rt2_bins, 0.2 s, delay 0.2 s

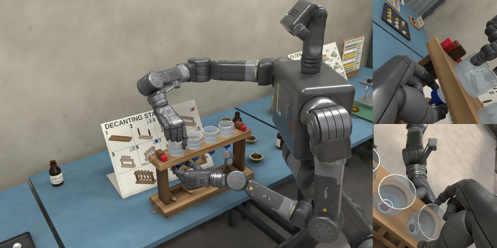R 440 -23 257, 0 0 -100, -62 79 0, 44, tips 15 6 125, 15 87 126, 7 44 74, -10 41 66, -21 39 60. L 436 -16 165, 55 -84 -1, -84 -55 1, 14, tips 16 -26 124, 16 -65 125, 7 -45 63, -10 -43 56, -22 -42 51. Base. Camera 443 1126 910, -3 -89 -45, -100 6 -4

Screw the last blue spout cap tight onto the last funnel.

0 128 128 128 128 128 128 162 128 130 128 128 125 128 128 128 128 128 128 128 128 128 128 128 128 128 128 128 128 255 128 128 128 128 128 128 128 128 128 128 128 128 128 128 128 128 128 128
